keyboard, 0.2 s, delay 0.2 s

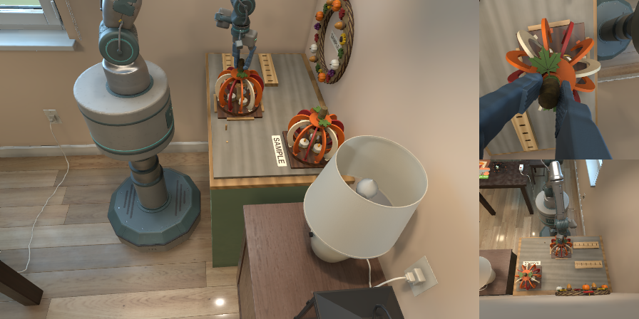R 38 721 1077, 0 100 2, -94 -1 34, 25. Base. Camera 1755, 5 77 63, 100 -6 0

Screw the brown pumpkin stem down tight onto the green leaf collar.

> d3 w3 e23 x25
